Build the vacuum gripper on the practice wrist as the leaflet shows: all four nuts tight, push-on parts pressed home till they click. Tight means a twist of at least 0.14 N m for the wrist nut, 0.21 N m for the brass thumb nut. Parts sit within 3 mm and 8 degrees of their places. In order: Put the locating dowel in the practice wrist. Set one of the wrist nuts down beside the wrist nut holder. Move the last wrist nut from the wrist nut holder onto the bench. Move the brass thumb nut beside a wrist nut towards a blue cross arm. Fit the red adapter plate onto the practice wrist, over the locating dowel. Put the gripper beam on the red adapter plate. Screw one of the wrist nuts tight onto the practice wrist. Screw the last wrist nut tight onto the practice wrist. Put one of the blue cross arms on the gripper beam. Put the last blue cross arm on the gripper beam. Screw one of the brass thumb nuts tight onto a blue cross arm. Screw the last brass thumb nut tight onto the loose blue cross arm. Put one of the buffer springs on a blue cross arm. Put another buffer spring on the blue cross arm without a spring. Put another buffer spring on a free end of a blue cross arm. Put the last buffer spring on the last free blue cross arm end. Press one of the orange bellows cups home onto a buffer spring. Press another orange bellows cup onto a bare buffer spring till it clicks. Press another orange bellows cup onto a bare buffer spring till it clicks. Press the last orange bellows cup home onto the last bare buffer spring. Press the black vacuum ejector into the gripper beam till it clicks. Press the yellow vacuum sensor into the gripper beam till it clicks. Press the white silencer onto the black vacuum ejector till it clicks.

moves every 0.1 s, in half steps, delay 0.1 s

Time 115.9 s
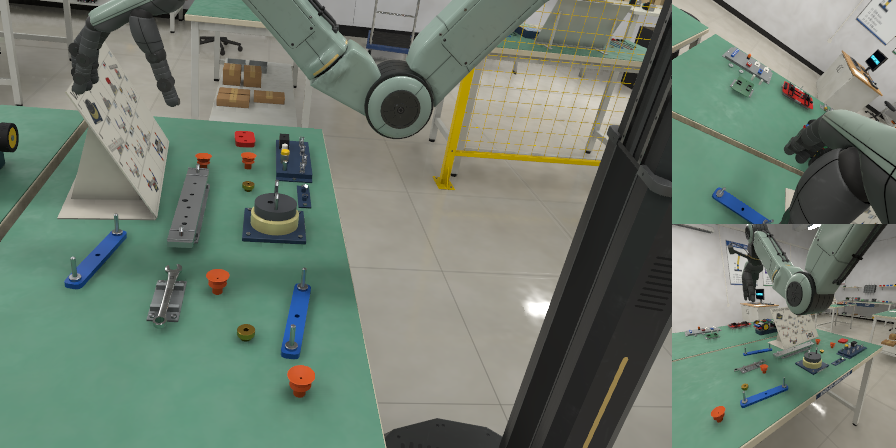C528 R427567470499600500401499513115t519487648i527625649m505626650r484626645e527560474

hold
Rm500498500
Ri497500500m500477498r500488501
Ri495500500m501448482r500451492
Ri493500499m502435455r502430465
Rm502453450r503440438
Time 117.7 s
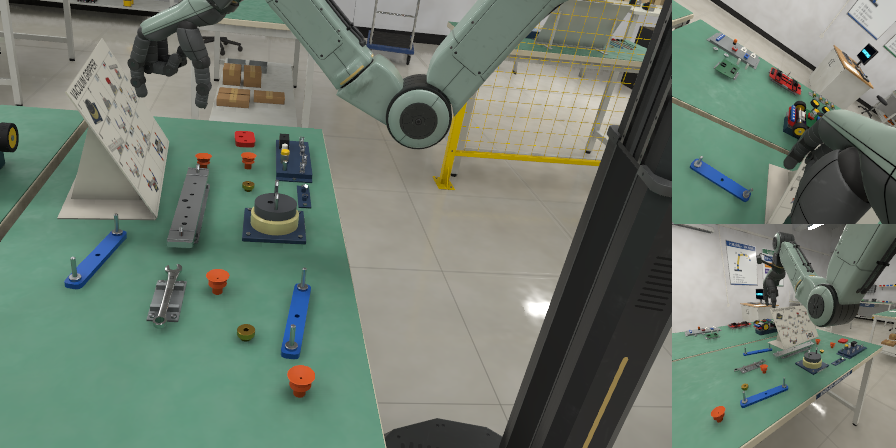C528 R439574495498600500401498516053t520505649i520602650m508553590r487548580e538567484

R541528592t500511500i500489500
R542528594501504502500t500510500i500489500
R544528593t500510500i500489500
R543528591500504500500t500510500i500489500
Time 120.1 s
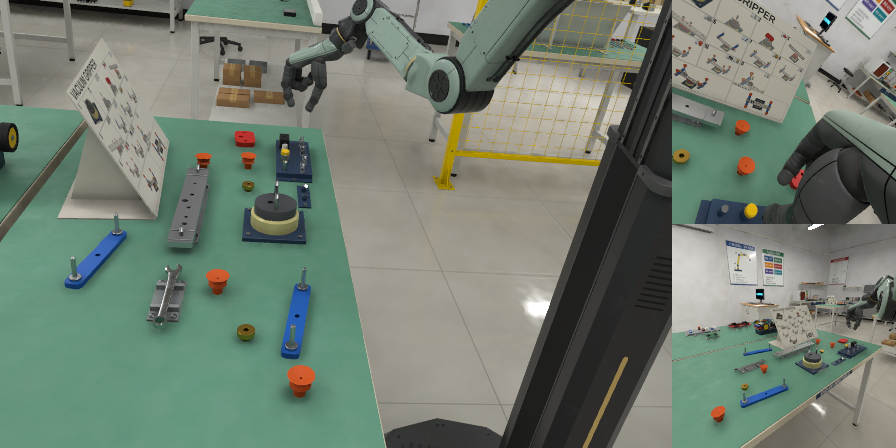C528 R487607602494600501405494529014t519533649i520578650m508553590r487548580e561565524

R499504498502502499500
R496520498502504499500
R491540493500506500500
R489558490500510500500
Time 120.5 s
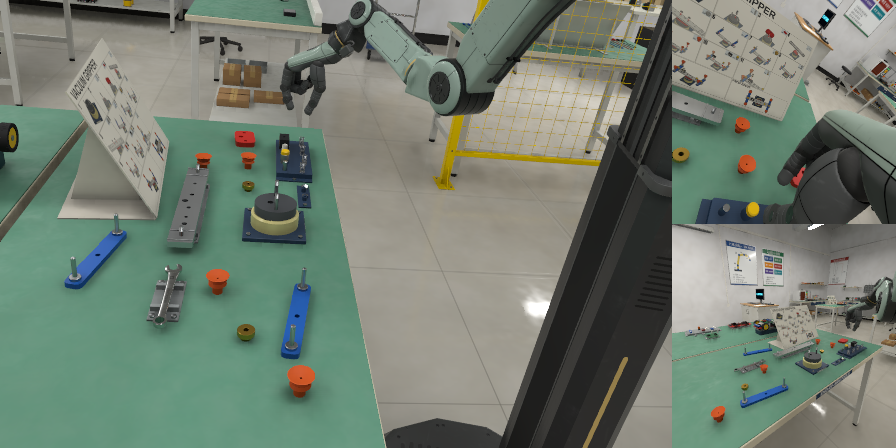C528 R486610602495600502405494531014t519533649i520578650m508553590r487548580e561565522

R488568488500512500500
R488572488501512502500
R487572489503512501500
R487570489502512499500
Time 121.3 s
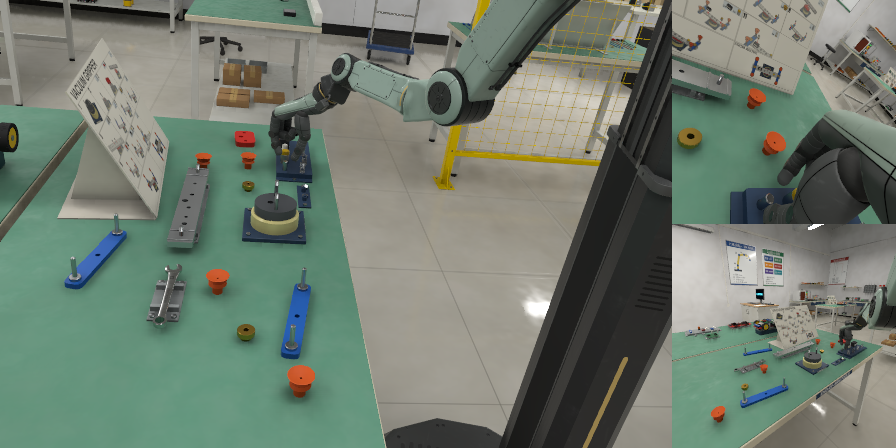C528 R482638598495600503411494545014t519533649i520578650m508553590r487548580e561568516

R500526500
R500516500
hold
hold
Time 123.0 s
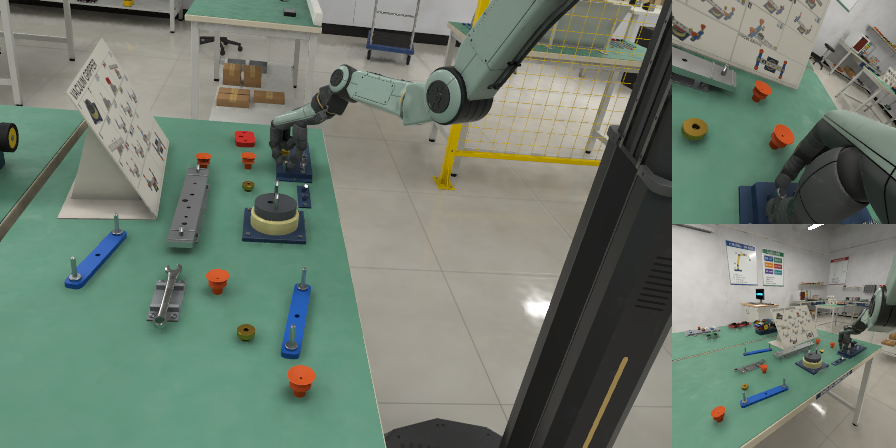C528 R481643597495600503411494546002t520541649i521571650m508552590r487548580e560568517

Rt500502499i500497499
Rt500506498i501494498m500500497r500500498
Rt501508497i502492497m500499496r500500496
R499494498
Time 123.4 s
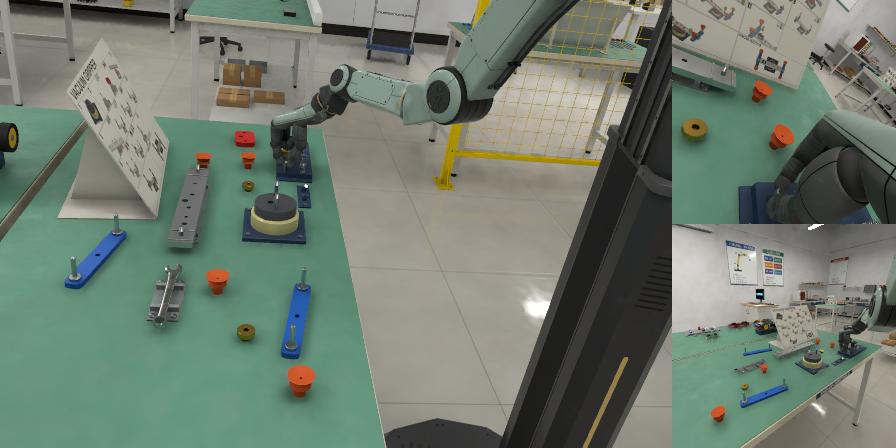C528 R481643597495600503411494546000t519542649i521569650m508553589r487548580e560568517

R501484497t501509498i501492498m500500496r500500496
R502478499m500500496r500500497
R500478500t501508498m500500496r500500497
R500482500m500500496r500500497
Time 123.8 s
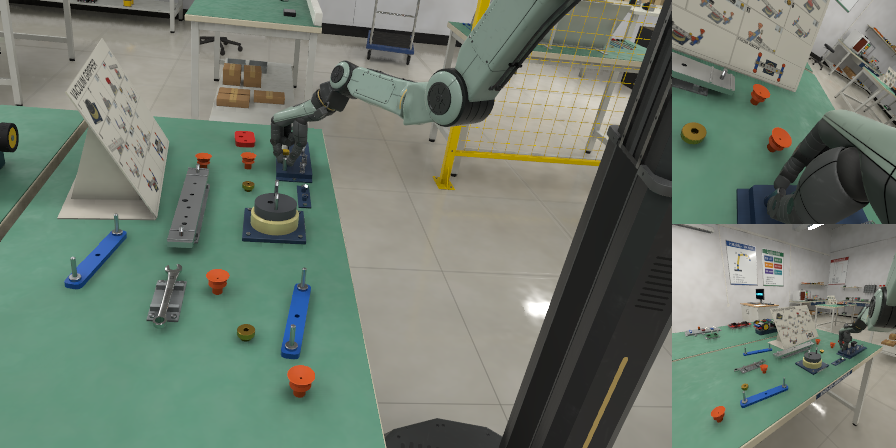C528 R481640597495600504411494546000t519543649i522569651m508552583r487549574e561568516

hold
Rm500500496r500501497
hold
Rm500501497r500501497
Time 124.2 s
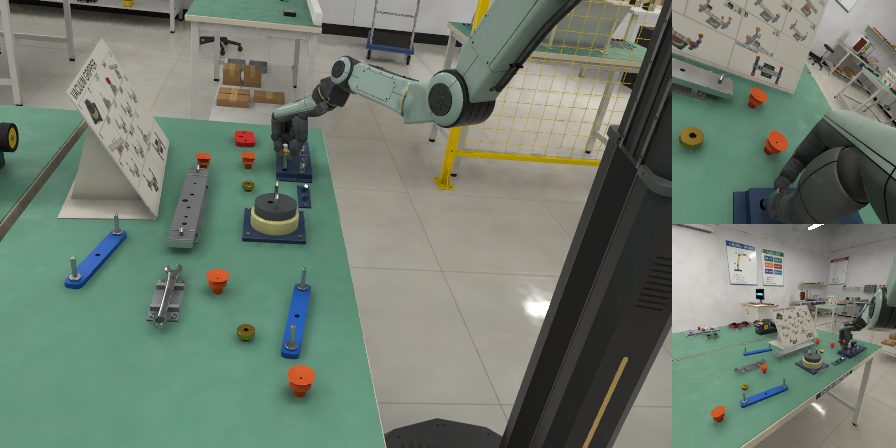C528 R481638597495600503411494546000t519543649i521569651m508552579r487549571e561568516

R500490493
R499472479r500501498
R496460458
R496456435m500501499r499502499
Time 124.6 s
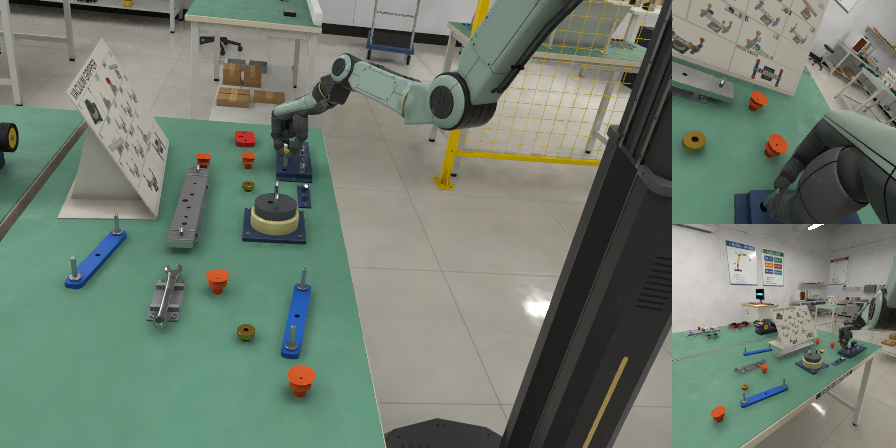C528 R481634594495600504411494546000t519543649i521569651m508553577r487550568e563571511

R497454420
R495454414
R494456413
R496458412
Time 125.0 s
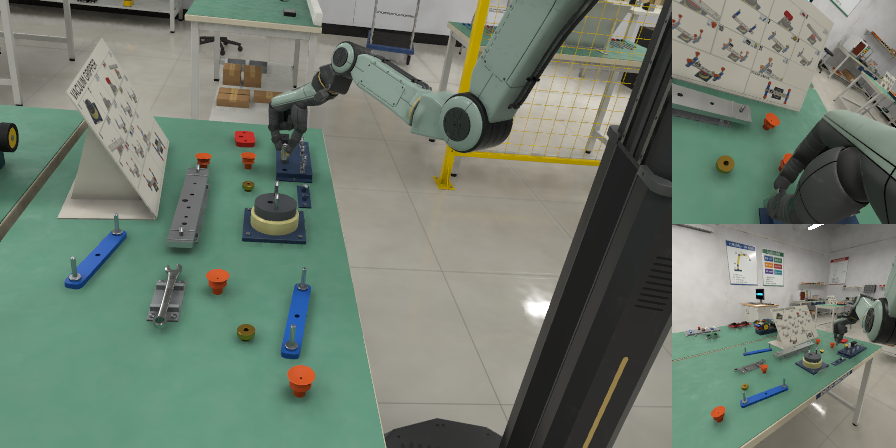C528 R481624576495600504411493546000t519543649i521569651m508554576r486552567e569576498

R496460412
R495460410
R494466408
R494474405
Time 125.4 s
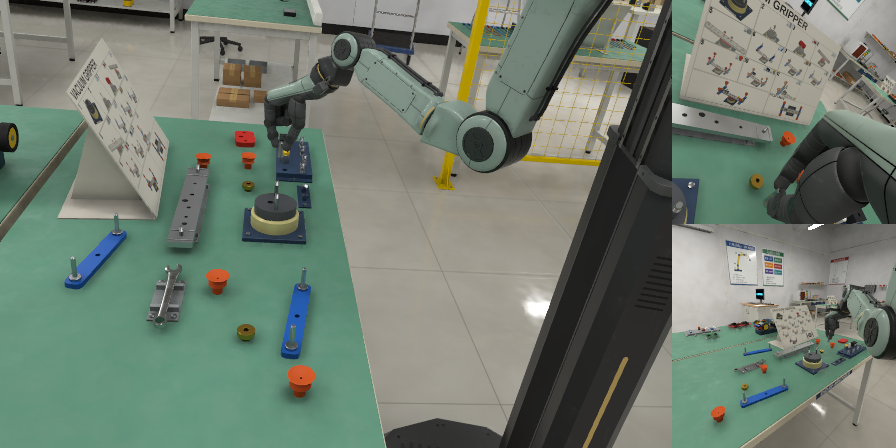C528 R480615559494600504411493546000t519543649i521569651m508554576r486552567e573578490

R494490405
R496512407497500499500
R496538423
R496560451
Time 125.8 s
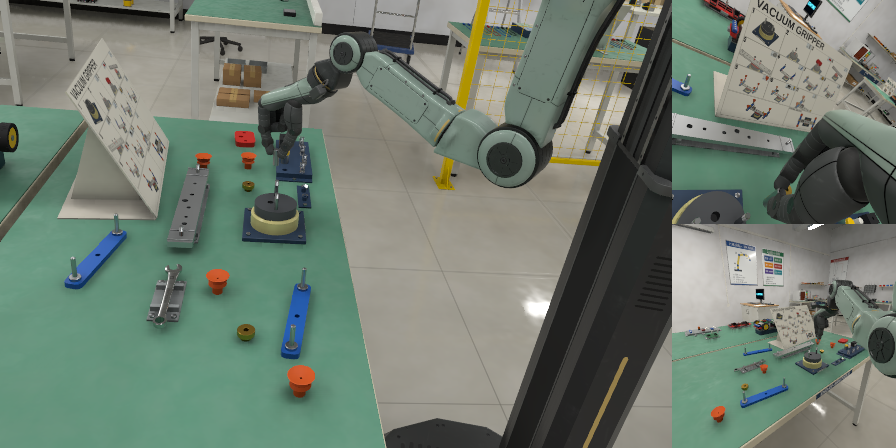C528 R479614536495600504411494546000t519543649i522569651m508554576r486552567e583579480

R498564473
R500552488
R500530496
R501512497
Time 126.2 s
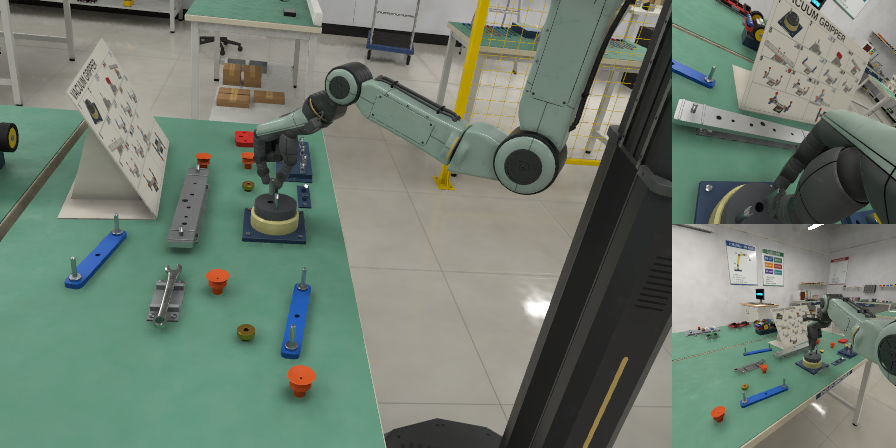C528 R479626531495600503411494546000t519543649i521569651m508554576r486552567e585579478

R500502500t502508497i501492497
hold
hold
R498506501
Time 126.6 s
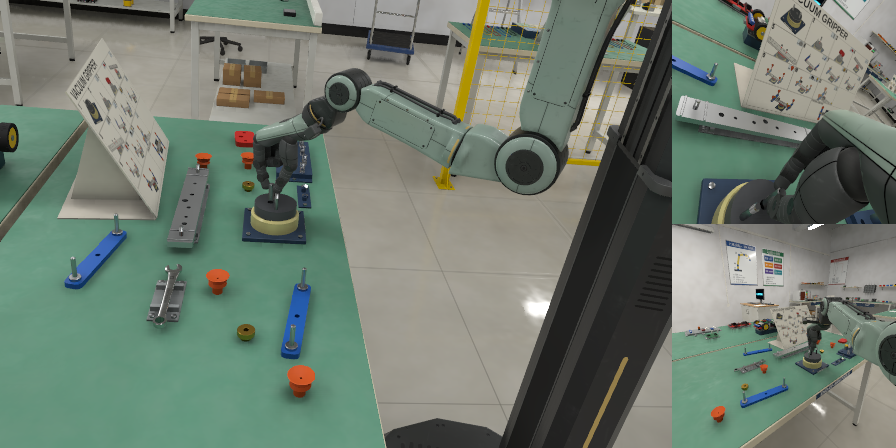C528 R479627530495600503411494546000t519543648i522569650m508554576r486552567e586579478

R499514503
R499516503
R500514500
R500508500
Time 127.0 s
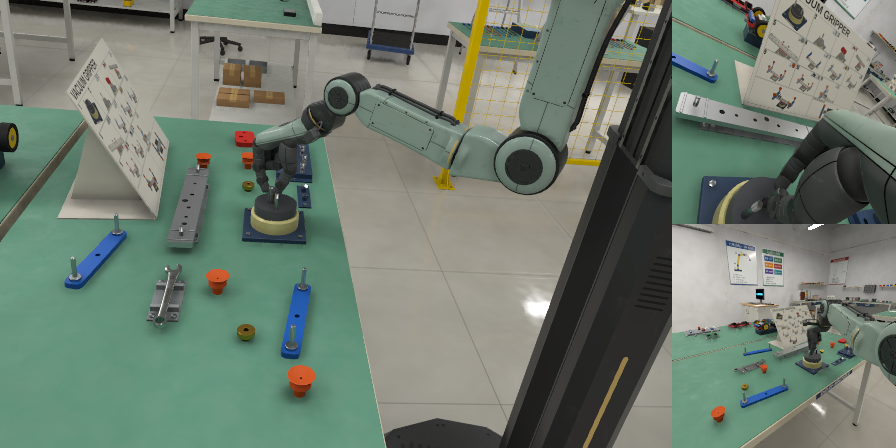C528 R479630531495600503411494546000t520543648i522569650m508554576r486552567e585579478

hold
hold
R500504500
R500510500
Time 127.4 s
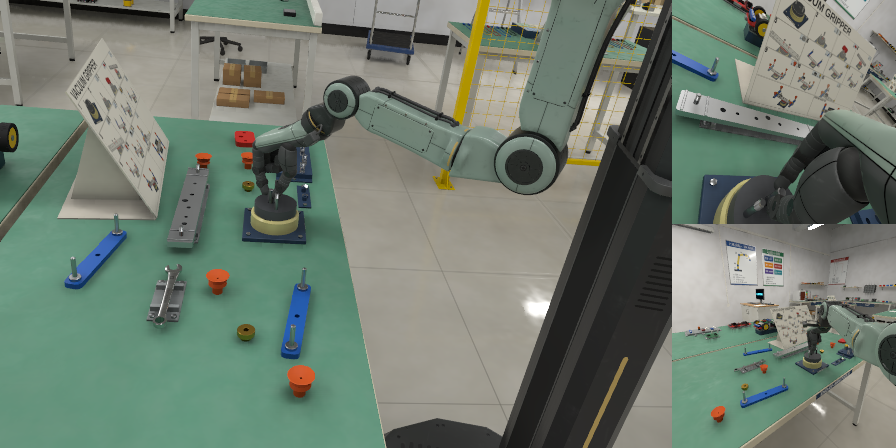C528 R479631531495600503411494546000t520543648i522569650m508554576r486552567e586579478

hold
hold
hold
Rt502506499i501494499
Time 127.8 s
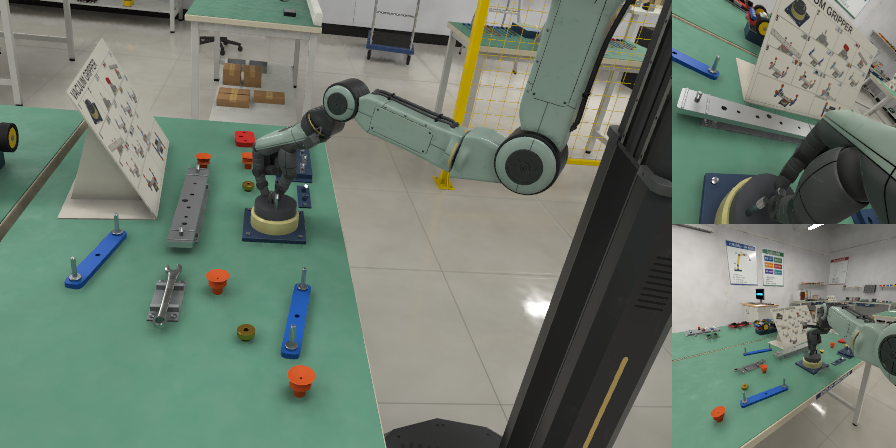C528 R479632531495600503411494546000t520543648i522568650m508554576r486552567e586579478

Rt500502500i500498500
Rt500499500i500500499
Ri500501499
Rt500499499
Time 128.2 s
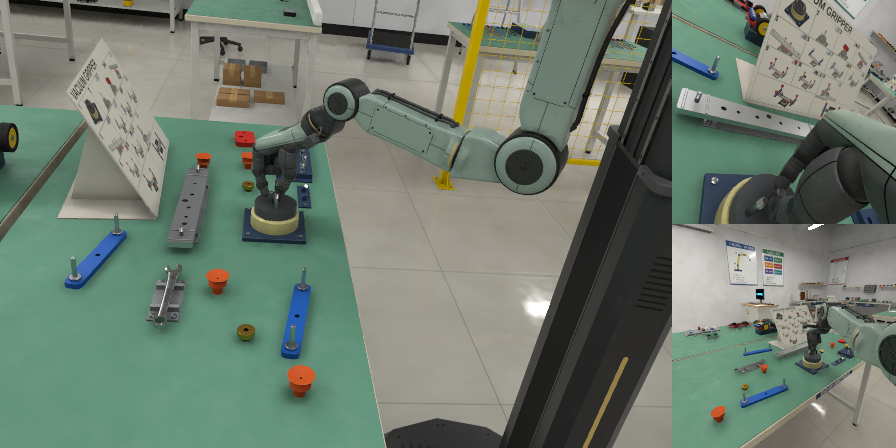C528 R479632531495600503411494546002t519541649i522569650m508554576r486552567e586579478

Ri500501500
Rt500497500i499503500
Rt500493500i499508500m500498503r500498503
Ri499508500m500500505r501497507
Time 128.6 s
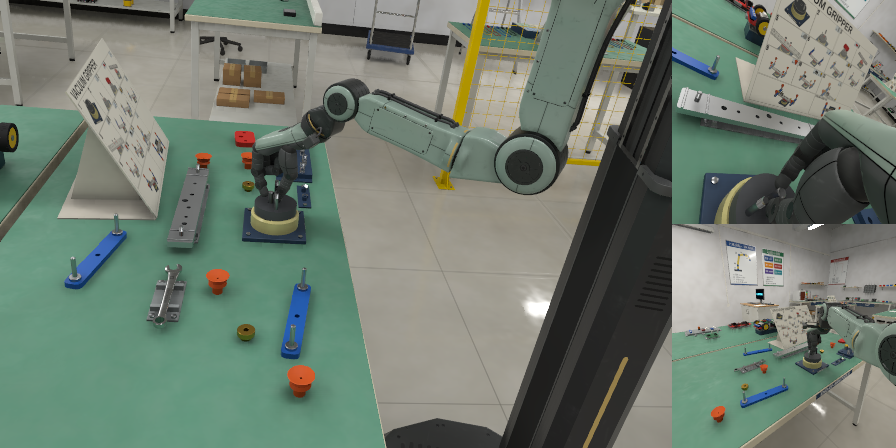C528 R479632531495600503411494546005t519539648i521571650m508554576r486552567e586579478

Rm500499509r501497508
Rm500499508r501498507
Rm500501505r500500506
R500498500m500500503
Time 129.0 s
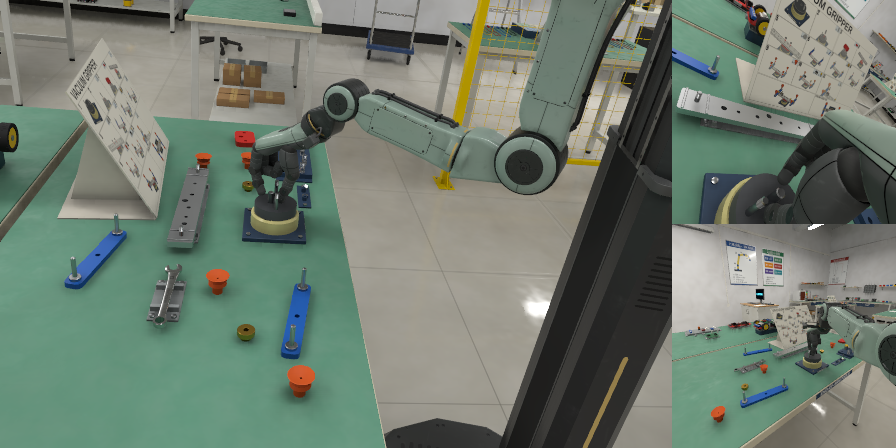C528 R479632531495600503411494546013t519534648i521579650m508552585r487548576e586579478

R500484500m500500503
R500472500m500499503r500500501
R500470500
R500472500
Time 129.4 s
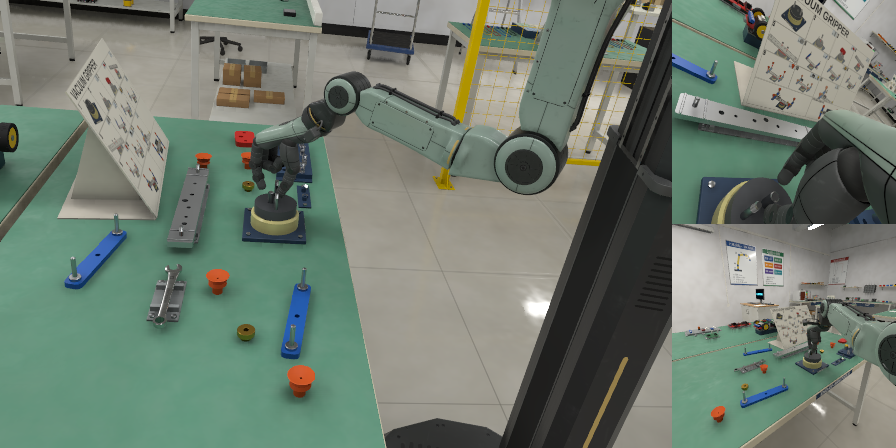C528 R478627531494600503411494546013t519533648i521579650m508552589r487549580e585579478

R500484500
Rm500500501
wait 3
Rt500495502i499507502
Rt500481503i499522503
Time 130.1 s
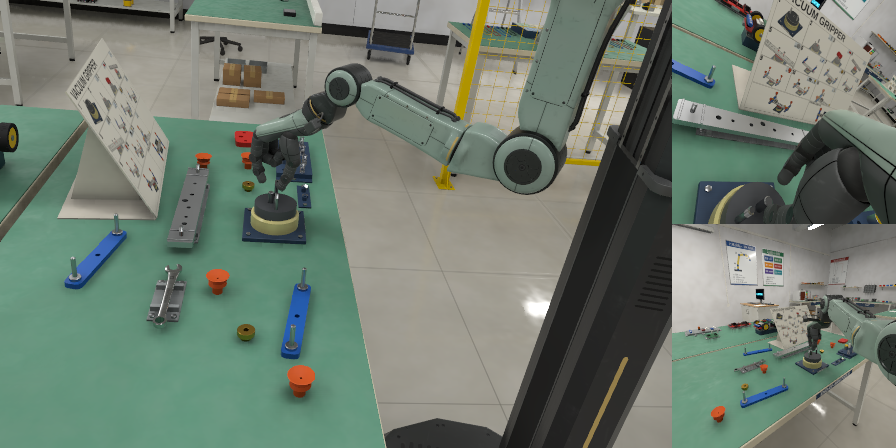C528 R478625531495600503411494546013t519533648i521579650m508552590r487549580e585579478

Rt500467502i499536501
Rt500462498i500537497
Rt500471496i500524495
hold
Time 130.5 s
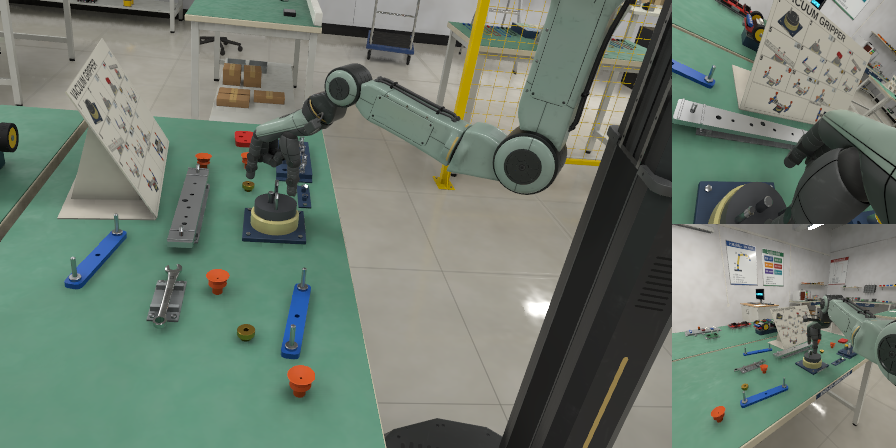C528 R478625531495600503411494546070t519497650i519618651m508552590r487549580e585579478

hold
Ri500504499
R501500502t500502500i500499500
R509506518t500505501i500495500
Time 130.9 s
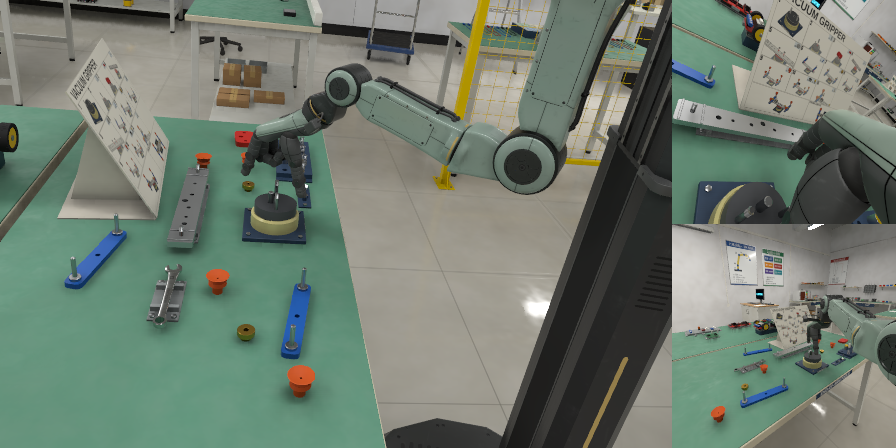C528 R478625531495600503411494546081t519487647i519622649m508552590r487549580e585579478

R519512540500502500500t500508501i500490501
R529520560t500510501i500490500
R534524573500502500500t500511500i500490500
R538526580500504500500t500511500i500490500
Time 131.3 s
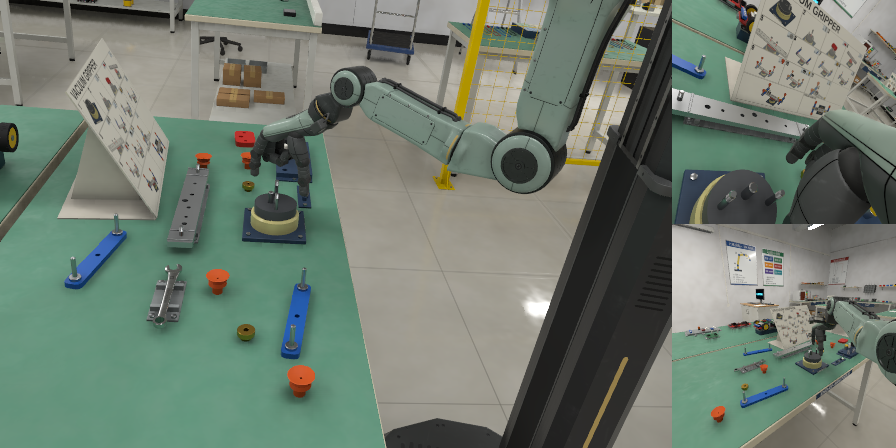C528 R482628539495600503412494546068t519495649i520613650m508552590r487549580e584579479

R540526583t500510500i500489496
R540526583502502499500t500509499i500489490
R539526581502504499500t500510493i501490485
R535530574t501511485i502491485
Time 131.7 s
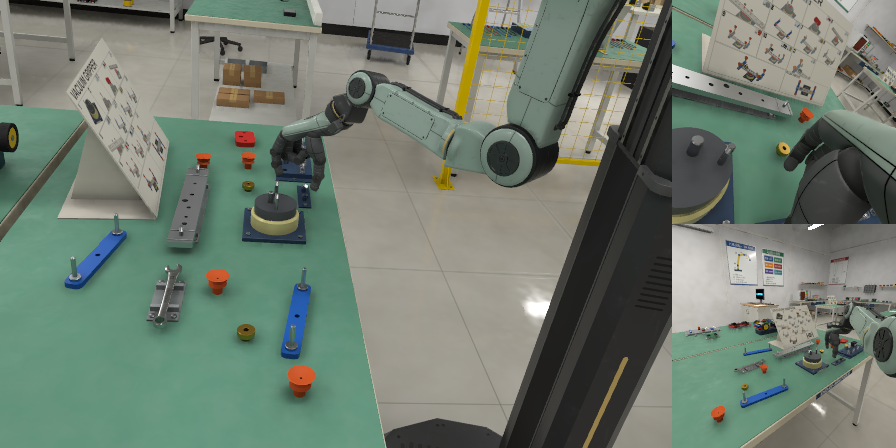C528 R492635560495600502413494548045t519510648i520596643m508552590r487549580e580579485

R529530564t502511482i502491491
R522528545502502499500t502508487i502491496
R514526527501504497500t501508494i501491499
R506516510t501509498
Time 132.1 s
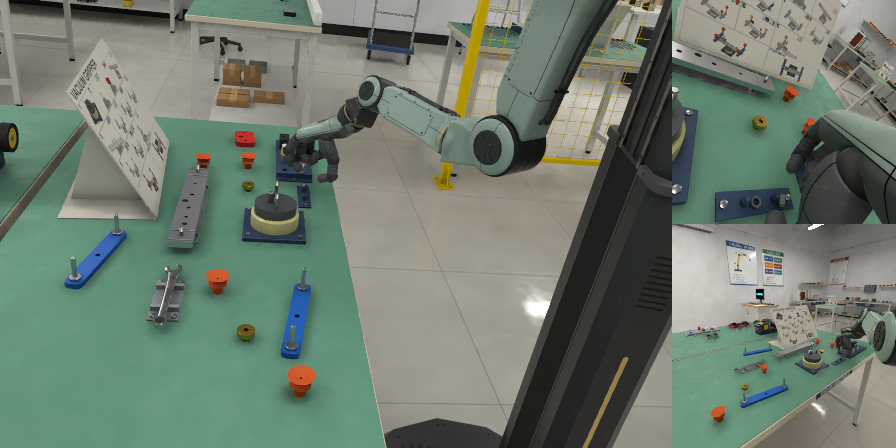C528 R497641571495600502413495550027t522523631i522585631m508552590r487549580e578578489

Rt500508499i500496500
Rt500506500i500498500
Rt500501500
Rt500501500
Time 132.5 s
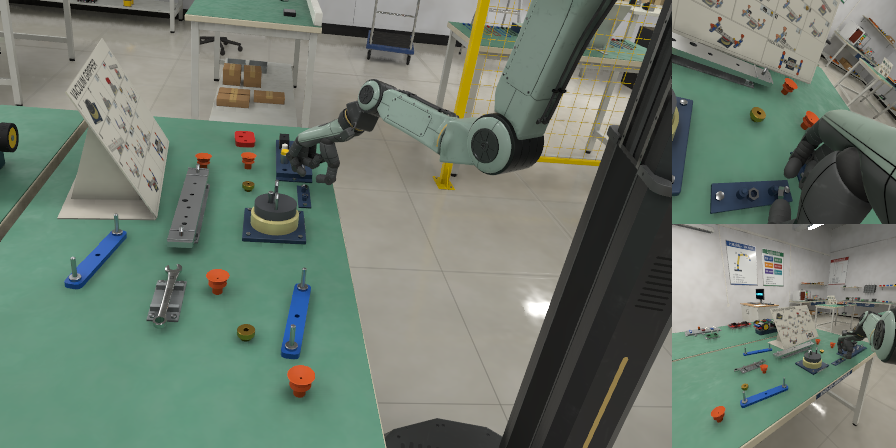C528 R498643573496600502414495551015t522532629i523579631m508552590r487549580e578578490

R499502498
R494514490501498502500t500501499i500497499m500500499r500500499
R490528480t500501500i500499500m499500500r500500501
R490532480500498500500t500501500r500500501
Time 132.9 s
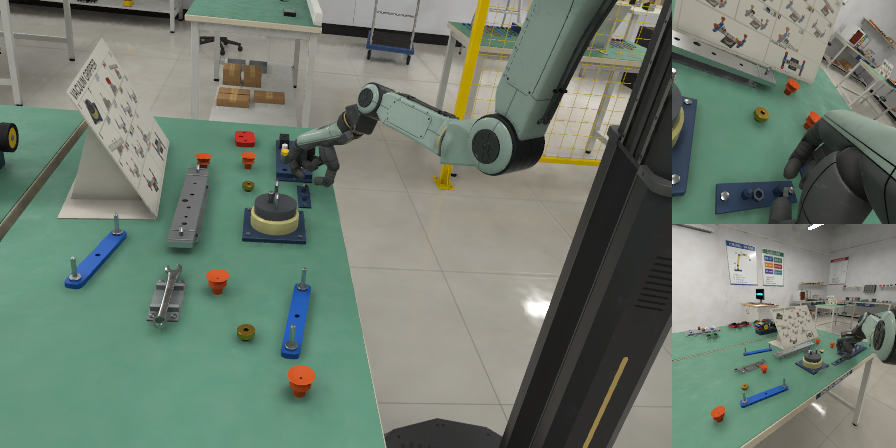C528 R497645571496600503413495550012t522533628i523577630m508552589r487549579e578578490

R492530486t500501500i500501500
R494528494
R499524498r500500499
R500514500
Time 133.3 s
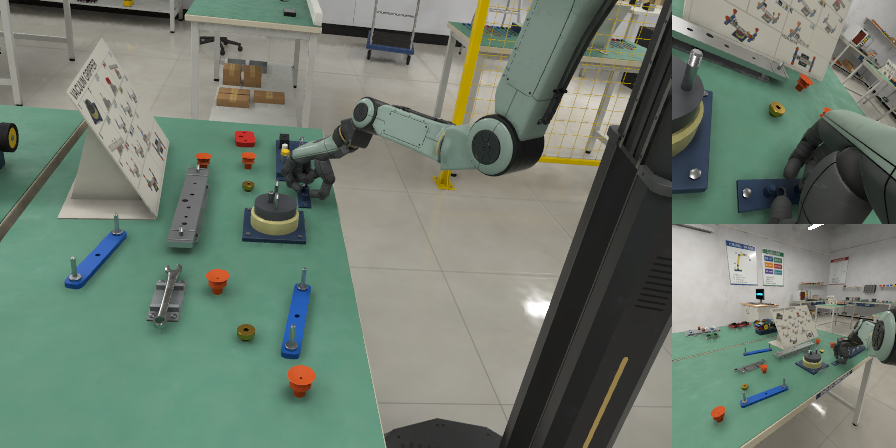C528 R496652569496600503413495549012t522534628i523578630m507552590r487549580e577578490

hold
hold
R502500499t500501500i500499500
Rt500505500i500495500
hold
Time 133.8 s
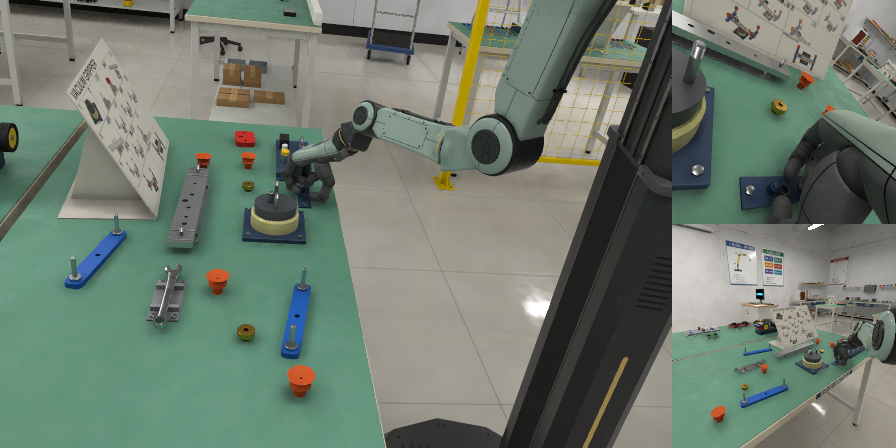C528 R496653569496600503413495549010t522536629i523577630m507552590r487549579e577578490

Ri500495500
Ri500495500
Rt500501500i500495500
Rt500501500i501495500
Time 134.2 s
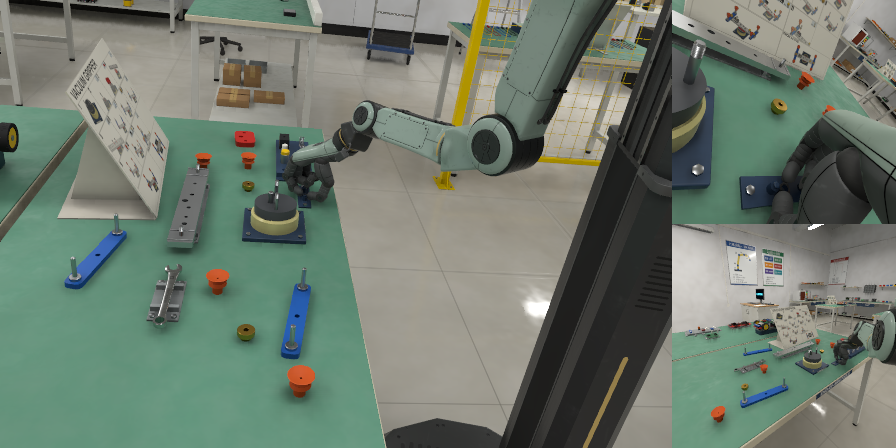C528 R496653569496600503413495549003t522540628i524571631m507552589r487549579e577578490

Rt500503500i501495500
Rt500504500i501495500
Rt500501499i500499499
Rt500503498i500497497m501500497r500500497
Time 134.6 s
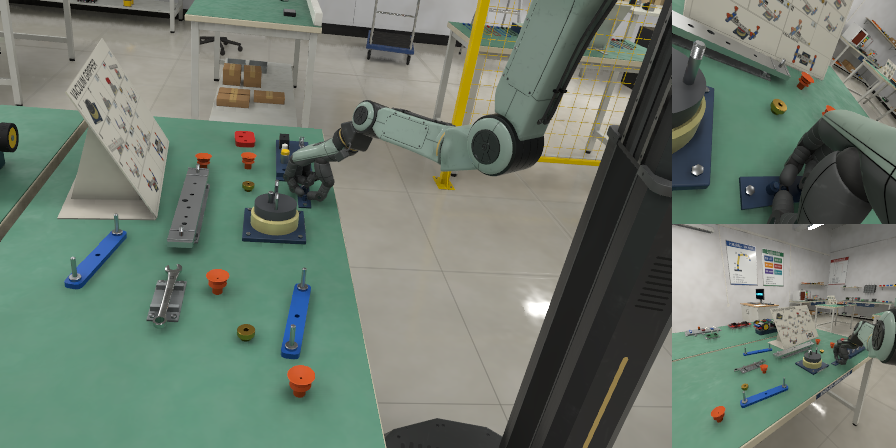C528 R496653569496600503413495549000t522541629i525568632m507552589r487549579e577578490

Rt501503498m501500496r500500496
R500500500t501504498i501496498
R500492500m500500496r500500497
R500484500i501495498m500500496r500500497
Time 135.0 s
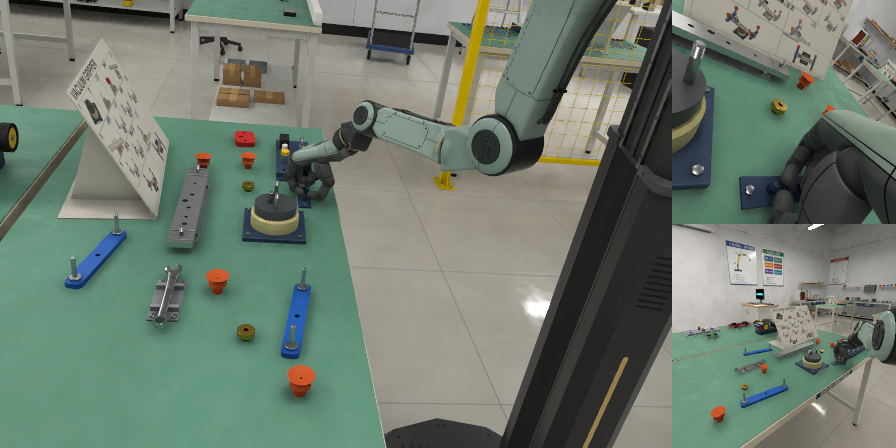C528 R496653569496600503413495549000t522541628i525568631m508552586r487549576e577578490

R500482500m500500496r500500497
R500484500m500500496r500501497
R500490500t500505499m500500496r500501497
R498496501
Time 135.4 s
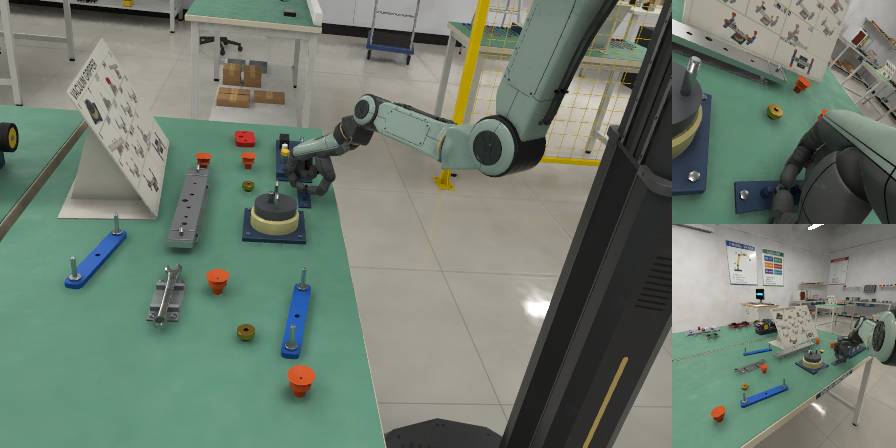C528 R496649569496600503413495549000t522541628i525567631m508552580r487549572e578578489

Rm500501497r500501497
hold
R502498499498502501500
R506492494500514500500m500501499r500501499
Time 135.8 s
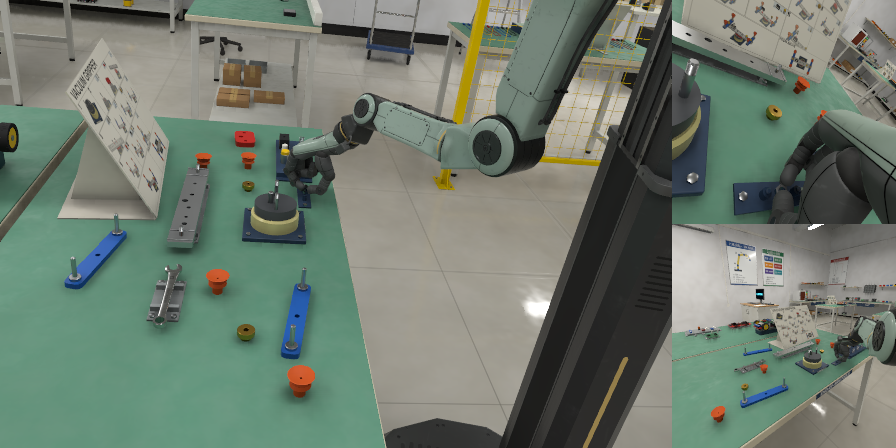C528 R496649569496600503413495549000t522541629i525567631m508553577r487550569e578578489

R512486488500530500500
R518490480500538500500
R524498474500542500500
R526504473499542498500
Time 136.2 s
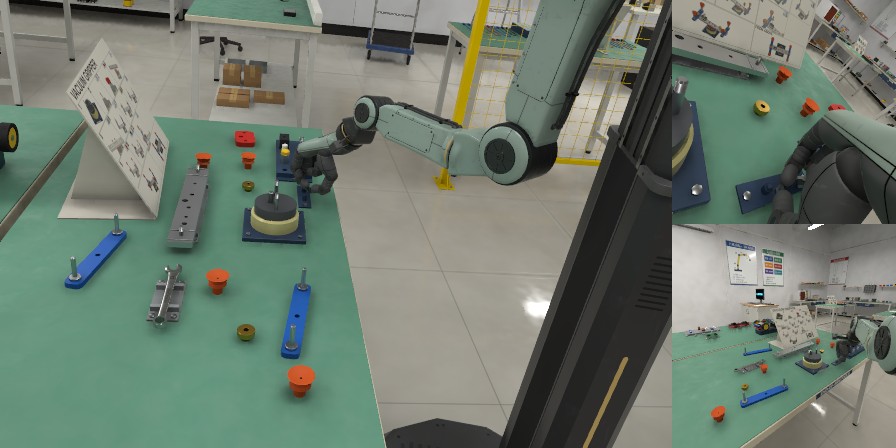C528 R499647566496600503427495568001t522541629i525567631m508554576r487551568e581579484

R524508474501542497500
R523510477501542497500
R523510477500544500500
R523508477500540500500
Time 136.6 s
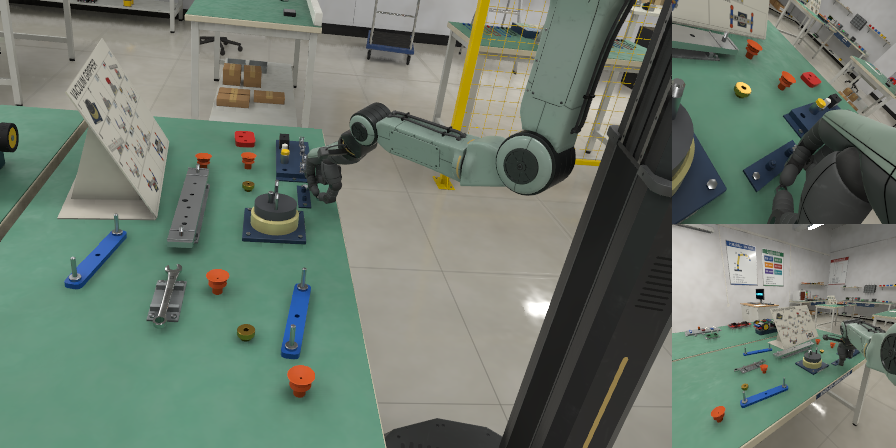C528 R505648560498600504453495588001t522541629i525567631m508554576r487551568e587579477

R518506480500532500500
R511508487499522498500
R504510495499510498500
R500512500
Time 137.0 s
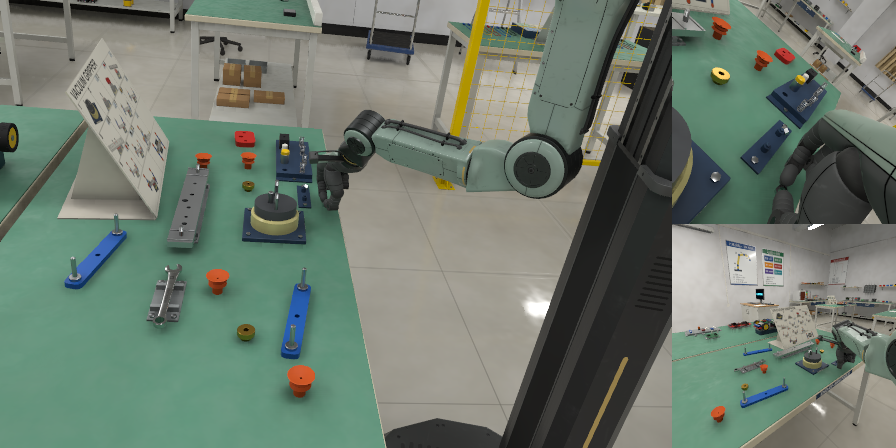C528 R508650557498600504473495596001t522541629i525567631m508554576r487551568e589579475

R500514500
R500510500
hold
R500502500t501505497
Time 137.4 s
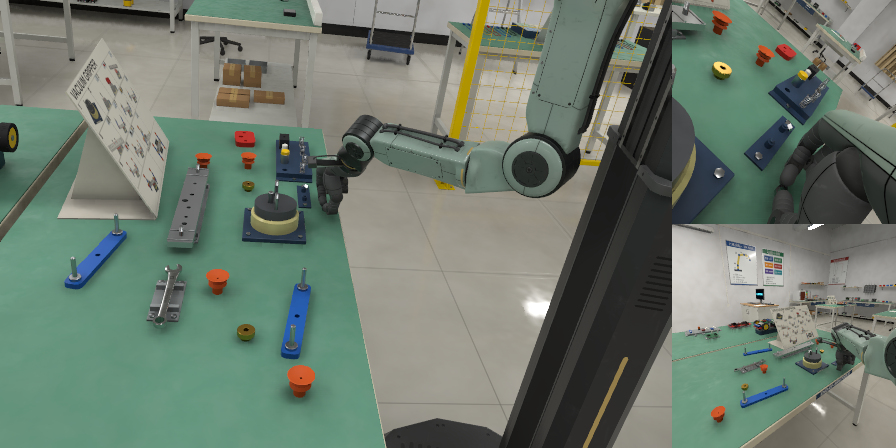C528 R508652557498600504473496596001t522541629i525567631m508554576r487551568e589579476

hold
hold
Rt500503499i500498499
Rt500501500i500499500
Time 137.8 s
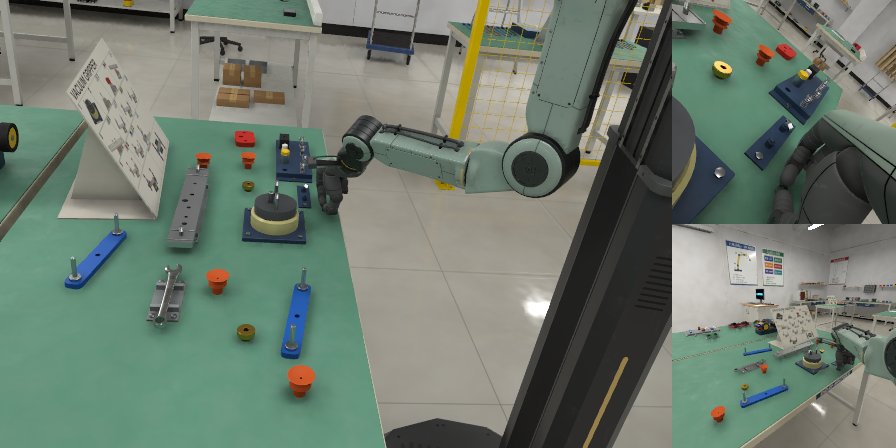C528 R508653557498600504473496596001t522541629i525567631m508554576r487551568e589579476

Rt500499500i500501500
hold
Rt500498500i500502500
Rt500496500i499506500m500499505r500498504
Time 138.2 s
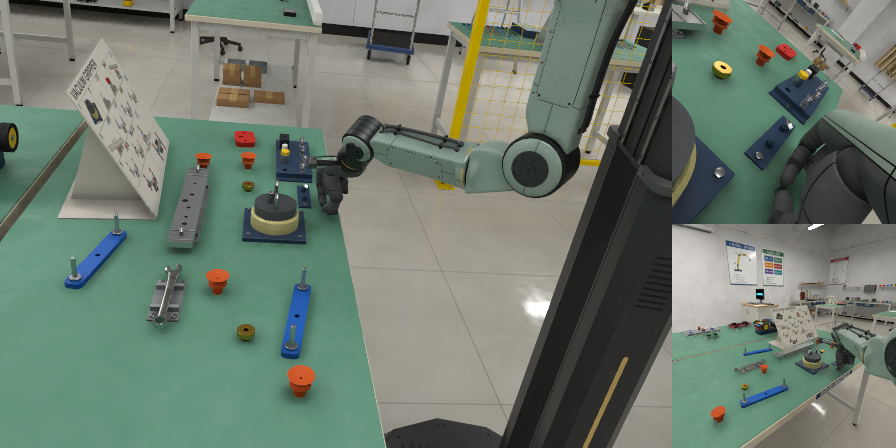C528 R508653557498600504473496596002t522540629i525568631m508554576r487551568e589579476

Rt500494500i499508500m500500507r500499506
Rt500494500i499508499m500500507r500499506
Rt500497500m500500507r500499507
Rm500499506r500499506
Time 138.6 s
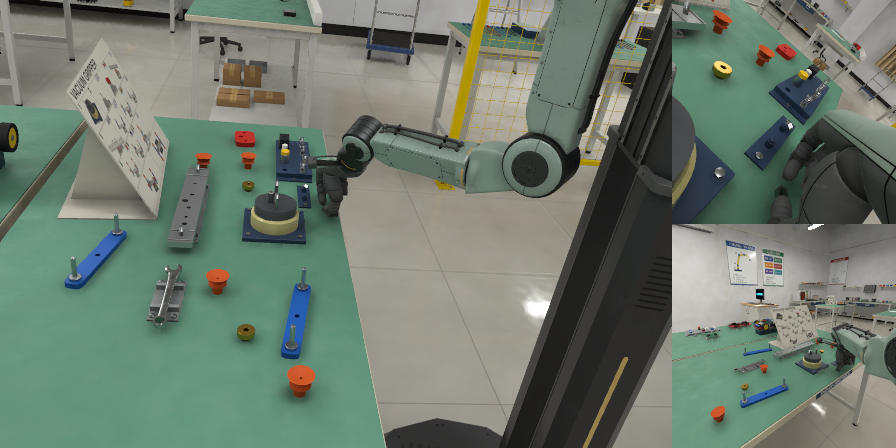C528 R508653557498600504473496596012t522534629i524577630m508554583r487550574e589579476

R503490501t500501500i500501500m499499505
R508472502
R515462502m500500501
R520462502503500501500
